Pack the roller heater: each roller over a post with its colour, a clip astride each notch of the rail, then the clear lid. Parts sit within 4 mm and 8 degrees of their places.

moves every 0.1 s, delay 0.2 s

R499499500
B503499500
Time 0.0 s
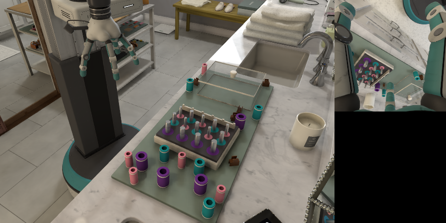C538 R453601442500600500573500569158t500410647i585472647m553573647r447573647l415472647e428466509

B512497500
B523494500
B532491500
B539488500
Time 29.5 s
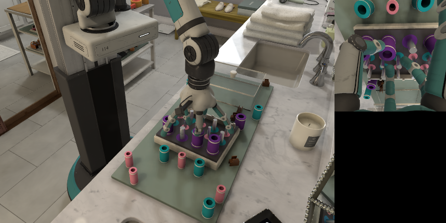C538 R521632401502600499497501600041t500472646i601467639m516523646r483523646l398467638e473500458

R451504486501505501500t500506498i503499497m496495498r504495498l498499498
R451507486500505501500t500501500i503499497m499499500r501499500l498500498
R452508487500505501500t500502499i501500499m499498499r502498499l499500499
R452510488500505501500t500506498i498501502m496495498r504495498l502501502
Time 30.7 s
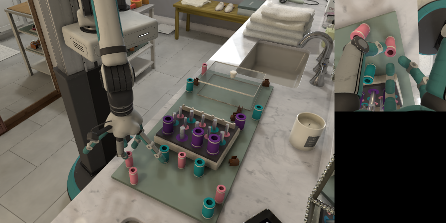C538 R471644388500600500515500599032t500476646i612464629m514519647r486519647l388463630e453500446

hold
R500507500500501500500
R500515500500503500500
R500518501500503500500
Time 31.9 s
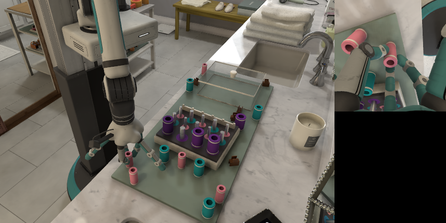C538 R471652388500600500518500598019t500483648i612464629m510514648r490514648l387463629e454504442

R500497501500499500500t500517490i494502505m490488491r509488491
R504483506500498500500t500516491i494502505m491489492r509489492l506502505
R510469513i494502505l506502505
R518464523500498499500i494502505l506502505
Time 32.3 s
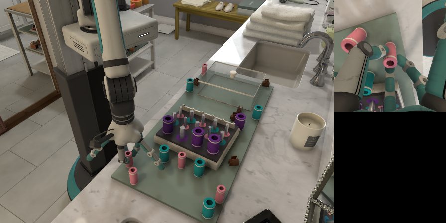C538 R472649389500600500515500599017t500484646i607466634m510513647r490513646l393465634e454503444

R524467531500497500500i494502504l506502504
R527470535500497500500i494502504l506502504
R529472536501497500500i495501503l507502504
R529473536501497500500i493502504l507502504
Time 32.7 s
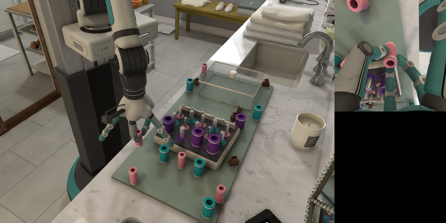C538 R480636399500600499512501599017t500484646i601468639m510513646r490513646l399467639e455495455

R529474537501497500500l507502504
R528474537501497499500l507502504
R529475537500497499500i496501502
R530478537500497500500
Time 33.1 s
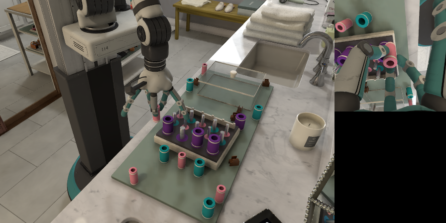C538 R496623417500600500506500600017t500484646i594470643m510513646r490513646l408470644e455486473

R530485538501497500500
R527503534501497499500i498501501
R522521528501497499500
R513528517
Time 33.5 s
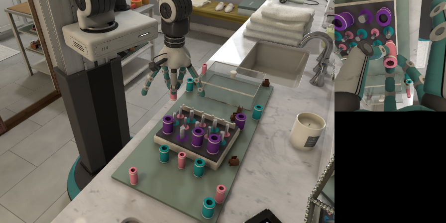C538 R509618433500600499502501600017t500484646i591470644m510513646r490513646l410471645e456483482

R505526507
R500515501
R498504500
hold
